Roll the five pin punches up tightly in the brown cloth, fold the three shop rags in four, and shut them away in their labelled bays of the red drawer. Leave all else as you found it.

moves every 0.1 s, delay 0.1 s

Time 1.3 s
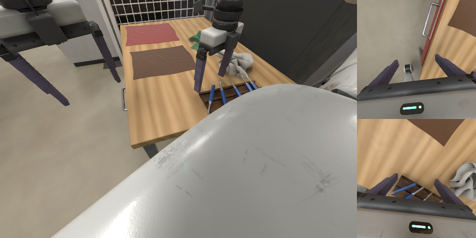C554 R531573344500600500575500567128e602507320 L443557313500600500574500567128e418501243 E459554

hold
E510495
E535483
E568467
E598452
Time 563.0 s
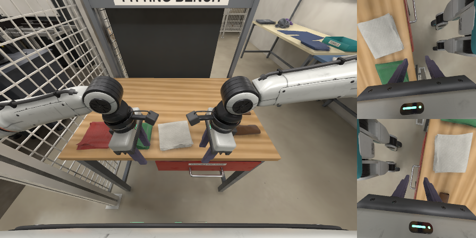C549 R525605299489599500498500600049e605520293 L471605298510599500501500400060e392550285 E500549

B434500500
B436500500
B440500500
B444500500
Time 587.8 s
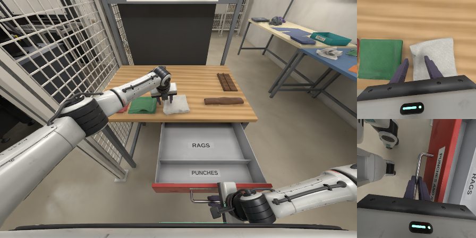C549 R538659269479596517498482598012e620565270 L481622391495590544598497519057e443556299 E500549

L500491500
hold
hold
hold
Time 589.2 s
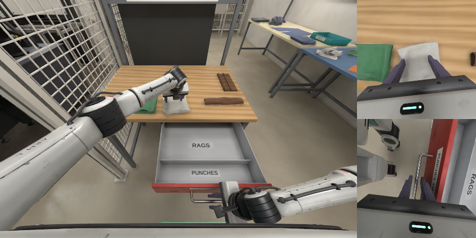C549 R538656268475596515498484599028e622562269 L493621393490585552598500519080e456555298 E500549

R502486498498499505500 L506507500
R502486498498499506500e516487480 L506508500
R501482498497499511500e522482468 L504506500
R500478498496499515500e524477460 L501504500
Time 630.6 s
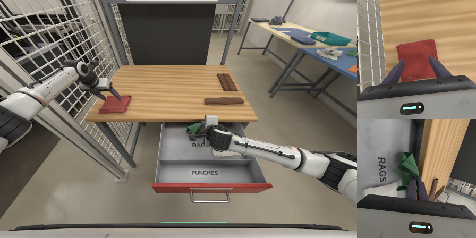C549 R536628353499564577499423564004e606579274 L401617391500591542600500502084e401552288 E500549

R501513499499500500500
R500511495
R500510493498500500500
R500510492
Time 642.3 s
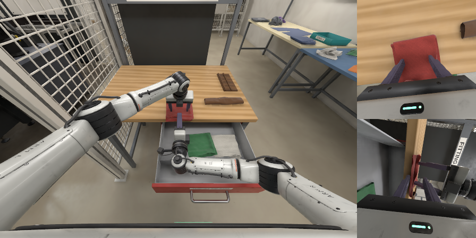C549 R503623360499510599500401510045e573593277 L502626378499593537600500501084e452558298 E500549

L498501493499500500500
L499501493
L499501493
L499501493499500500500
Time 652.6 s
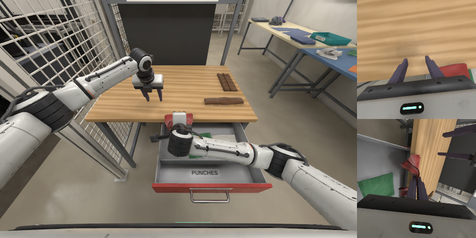C549 R502612346499558581499419558004e577586284 L468608380500594534600500501060e423551298 E500549

R497523511495500500500 L500500501
R498522511496500500500
R499519509
R499516506
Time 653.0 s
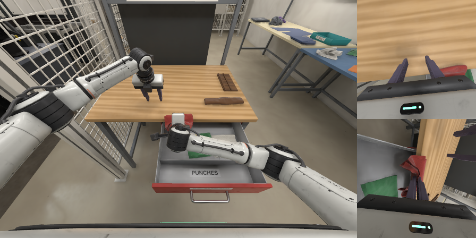C549 R501622350499564577499423564004e575587283 L468608380500594534600500501060e423551298 E500549

R500516504
R500516505
R500516505
R500515504
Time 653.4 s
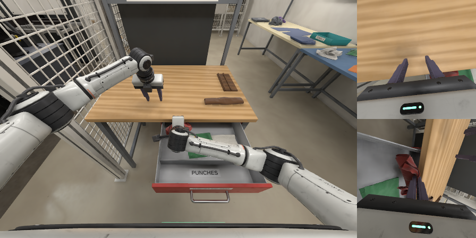C549 R501629352499564577499423564004e574588282 L468608381500594534600500501060e423551298 E500549

R500513499499500501500
R500511495498500501500
R500510493498500500500
R500510492
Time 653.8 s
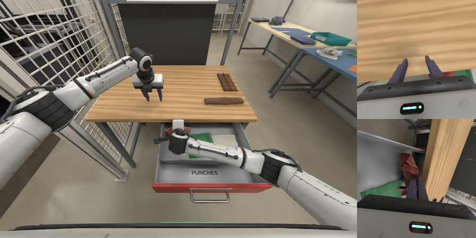C549 R501635352499565576499424565004e574590280 L468608380500594534600500501060e423551298 E500549

R500510492498500500500
R500510492
R500511491497500500500
R500511490497500500500
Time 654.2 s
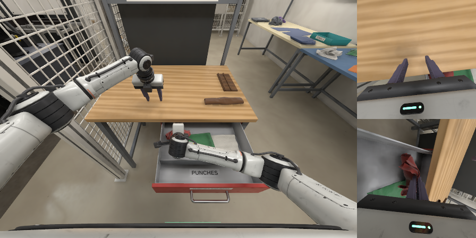C549 R501639349499567574499426567004e574592278 L468608380500594534600500501060e423551298 E500549

R500511490496500500500
R500511489496500500500
R500511489496500500500
R500511489497500500500
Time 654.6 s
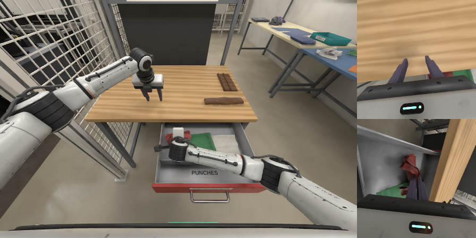C549 R501644344499571571499429571004e574593277 L468608380500594534600500501060e423551298 E500549

R500511489497500500500e501501499
R500511490496500500500
R500509492496500500500
R500508492496500500500
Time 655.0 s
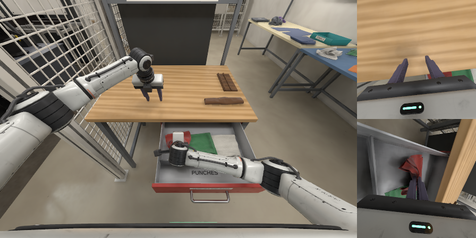C549 R501649340499574567499433574004e575594276 L468608380500594534600500501060e423551298 E500549

R500508493496500500500
R500508494496500500500
R500508494496500500500
R500508494496500500500
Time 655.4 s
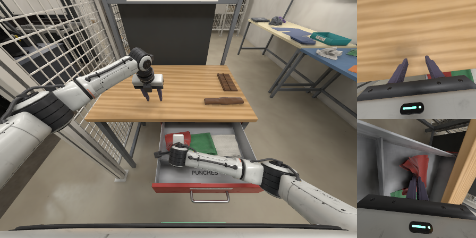C549 R502653336499578563499437578004e574595275 L468608380500594534600500501060e423551298 E500549

R500508494495500500500
R500508494494500500500
R500508495494500500500
R500507495495500500500
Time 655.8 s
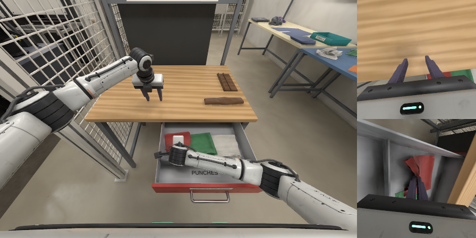C549 R502656334499582557499443582004e574595275 L468608381500594534600500501060e423551298 E500549

R500505496497500500500
hold
hold
hold
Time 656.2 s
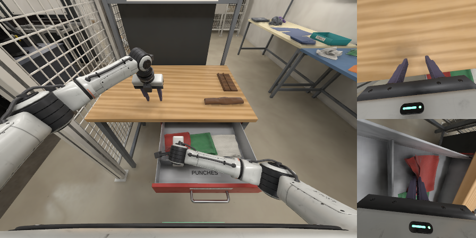C549 R501658332499585553499447585004e574595274 L468608380500594534600500501060e423551298 E500549

hold
hold
R500499501
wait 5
R500502498498500500500
R500504497497500500500
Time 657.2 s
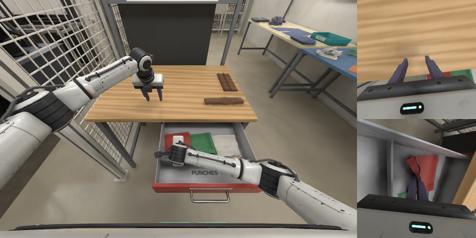C549 R501658332499585553499447585004e573595275 L468608380500594534600500501060e423551298 E500549

R500504498497500500500
R500504498497500500500
R500505497497500500500
R500505497497500500500
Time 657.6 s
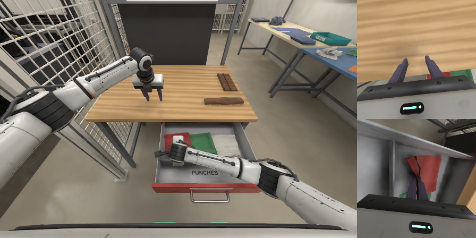C549 R502660331499587549499451587004e573595275 L468608380500594534600500501060e423551298 E500549

hold
hold
R500500499499500500500
hold
hold
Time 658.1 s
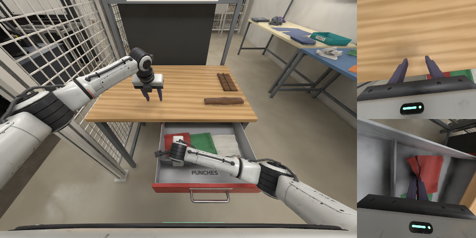C549 R502661331499588547499453588004e573595275 L468608381500594534600500501060e423551298 E500549

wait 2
R500500500499500500510
R500499500499500500509
R500499500499500500500
R500499499498500500506
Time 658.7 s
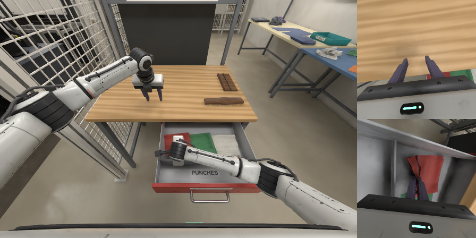C549 R502661331499589546499454589014e573595275 L468608380500594534600500501060e423551298 E500549

R500498499
R500498500499500500500
R500499500
hold
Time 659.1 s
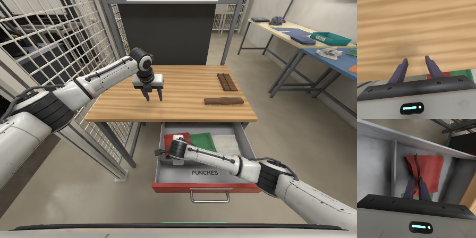C549 R502660330499590544499456590020e573595275 L468608380500594534600500501060e423551298 E500549

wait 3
R500498497499500500503
R500496494498500500505
R501496494497500500500
R500496494497500500500
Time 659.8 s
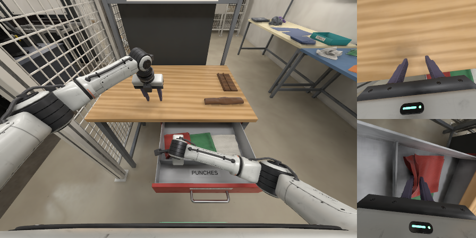C549 R502659329499590543499457590025e573595275 L468608380500594534600500501060e423551298 E500549

R500495494498500500503
R500494494498500500506
R501488497
R503481500499500500503
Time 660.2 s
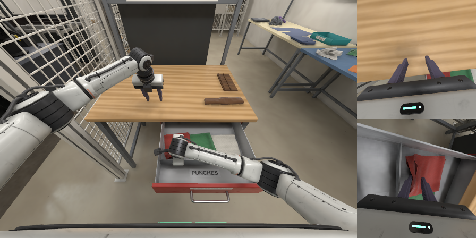C549 R502657326499592539499460592031e573595276 L468608381500594534600500501060e423551298 E500549

R503479502
R503479502499500500503
R503478502
R503478501499500499503
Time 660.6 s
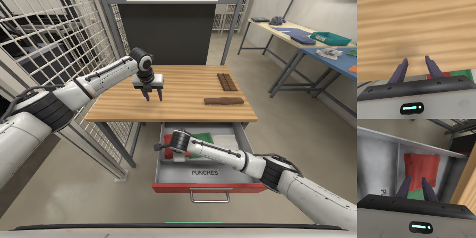C549 R503648327499592538499462592037e575592278 L468608380500594534600500501060e423551298 E500549

R503478501
R502479502
R502488501
R500496500
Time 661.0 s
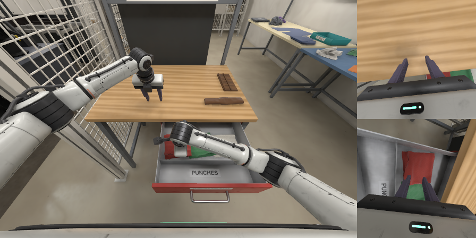C549 R504638327500593538499462593040e575589281 L468608380500594534600500501060e423551298 E500549

hold
hold
R514491506498500500503 L503501491
R528482511496500500505 L507501483501500500500
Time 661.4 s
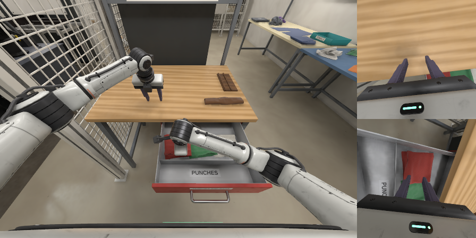C549 R504637327500593538499462593040e575589281 L468608380500594534600500501060e423551298 E500549

R534478513496500500500 L509501480e488502496
R534478512496500500507 L508502480501500500500
R533479512496500500500 L508502480501500500500
R533478513496500500503 L508502480
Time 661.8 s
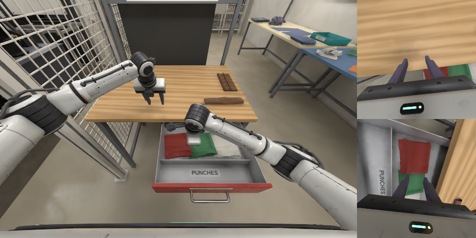C549 R518628333500595532499468595047e585584283 L471609372500593536600500501060e418552296 E500549

R533478513496500500500 L509501481501500500500
R534480513496500500505 L509502479501500500497
R536485516496500499500 L514509471500502500500
R539490521495500499505 L519516462499504500500
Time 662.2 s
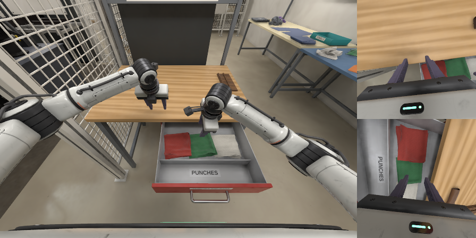C549 R532619338499596526499474596055e594578284 L475609363500593538600500501060e415555294 E500549

R540492523495500500500 L520518458499504500500e498510496
R540492523496500500505 L521518457498504500497
R541492522496500500500 L521518457498505500500
R541492523496500500505 L521519457498505500500
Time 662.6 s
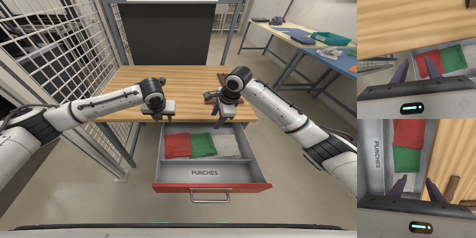C549 R550615348499598519498481598065e600571284 L484617346502593537600500495054e414560292 E500549

R540492523496500500500 L521518458498505500500
R540493523496501499506 L521518457499505500496
R540492523496501499500 L521518457499504500500e512513498
R537492521497500500500 L519517461498504500500
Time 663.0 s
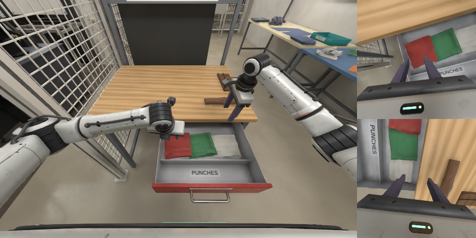C549 R568612358499599512499488599076e602564287 L494625327504594535599500488050e417567290 E500549

R523496513 L511510476
R507499504500500499500 L503504491
L501500499500500500500
hold
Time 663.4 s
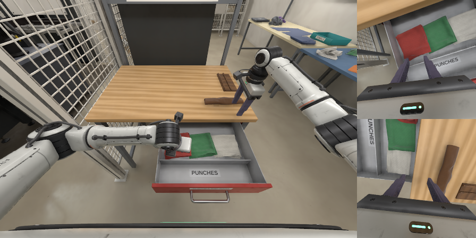C549 R578610364499600508498492600076e601560289 L499630316505594534599500484050e420571290 E500549

R500501500 L500500501
hold
hold
L499500501
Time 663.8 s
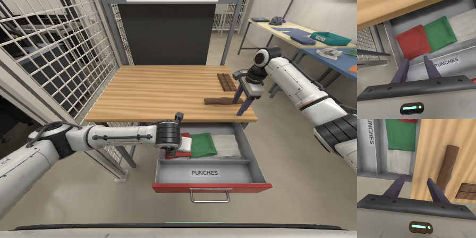C549 R578610364500600509498491600076e601560289 L499630316505594534599500484050e420571290 E500549

hold
hold
hold
L505499493500507501497
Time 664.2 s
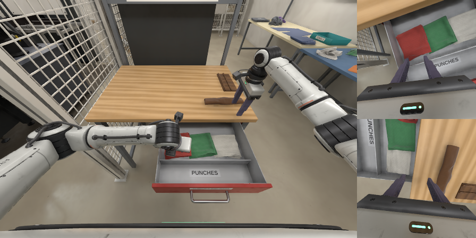C549 R578610364500600509498491600076e601560289 L499630316505594534599500484050e420571290 E500549

L509499485501514502495
L511498483501516503500
L510498484501516503500
L510498483501516503500
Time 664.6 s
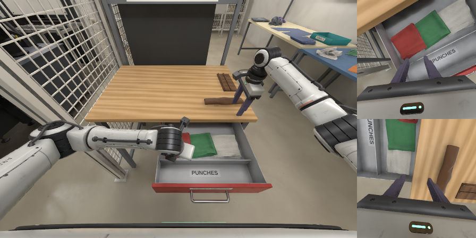C549 R578610364500600509498491600076e601560289 L503629310509594534594503465045e421570291 E500549

L510498483501516502495
L510498483500516502500
L510499483500516503500e506494505
L511498483501516503500e508493506
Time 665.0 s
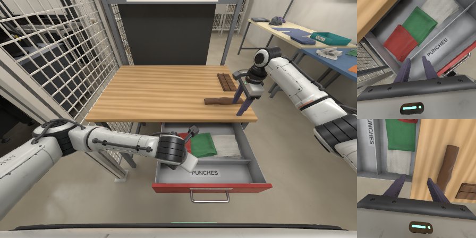C549 R578610364500600509498491600076e601560289 L507628303514594532582507443040e423569292 E500549

L510498483501516502496
L510498482501516502500
L510499483501516503500
L510498483501516503500
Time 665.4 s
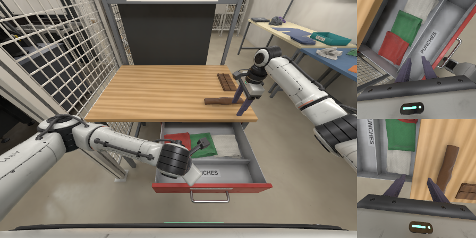C549 R578609364500600509498491600076e601560289 L512627295517594530565512425036e427566294 E500549

L510499482500516502496
L507502479499516499500
L505506476498517497500
L504508474498517496500
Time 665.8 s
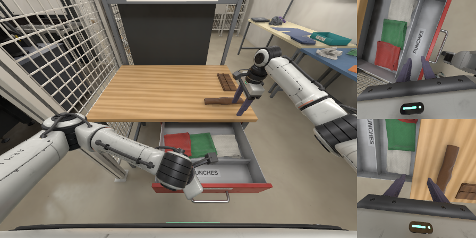C549 R578609364500600509498491600076e601560289 L516628286524594525544512411032e429565295 E500549

L504508474498517496496
L504507474498517496500e490500498
L503507474498517496500
L503508474498517496500
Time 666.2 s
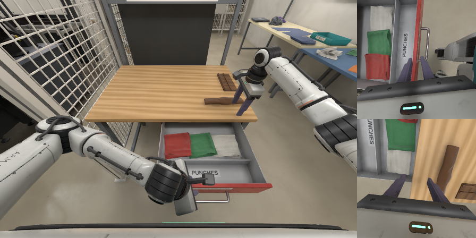C549 R578609364500600509498491600076e601560289 L518631275534593515520508402028e425567293 E500549

L504510475498516496500
L509520486498510497500
L514531497499503499497
L516536501
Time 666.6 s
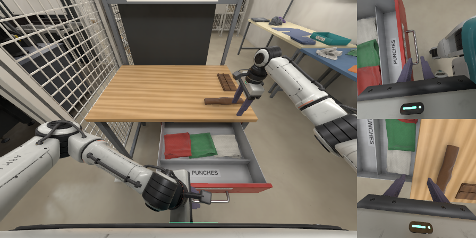C549 R578609364500600509498491600076e601560289 L521638267541591505501505400028e423569291 E500549

L515534502500500500500
L509521501
hold
L500500500
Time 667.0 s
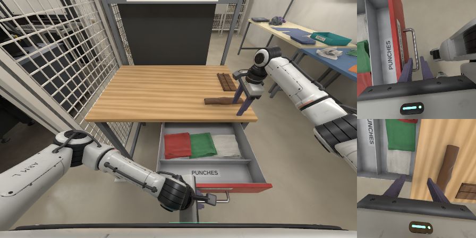C549 R578610364500600509498491600076e601560289 L526650267540591505501505400025e429577289 E500549

hold
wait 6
L504509500
L508518500
L510520499e511508496
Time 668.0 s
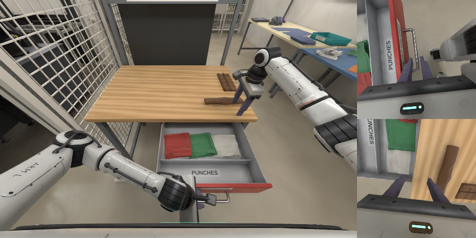C549 R578609364500600509498491600076e601560289 L527651268540591505502505400025e429578288 E500549

L509518499e510507497
L505511500
L501504500
hold
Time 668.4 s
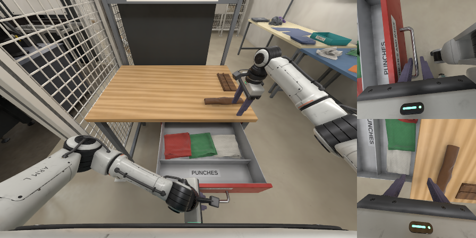C549 R578610364500600509498491600076e601560289 L530659267540591505501505400025e433581287 E500549

L500500500500500500475
L500500500
hold
hold
